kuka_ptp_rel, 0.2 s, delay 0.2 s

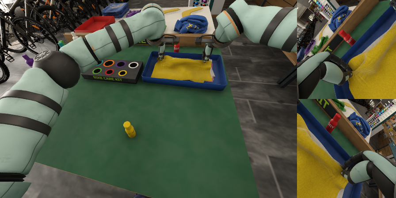R joints 118 45 -88 68 -124 75 -146, 741 -101 45, -5 0 -100, 100 -1 -5, 0, tips 15 42 101, 19 54 105, 3 51 104. L joints 108 42 -68 67 90 -88 76, 742 92 44, -5 0 -100, -100 1 5, 0, tips 15 -42 101, 18 -51 106, 3 -55 104. Torso joints 81. Base. Camera 274 21 358, 58 20 -79, 21 -97 -9

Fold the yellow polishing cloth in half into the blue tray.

R: PTP_REL {A1 -0.26, A2 -0.57, A3 0.10, A4 -1.18, A5 0.46, A6 -0.22, A7 -0.65}
L: PTP_REL {A1 -0.12, A2 -0.44, A3 0.04, A4 -0.96, A5 -0.14, A6 0.38, A7 -0.68}
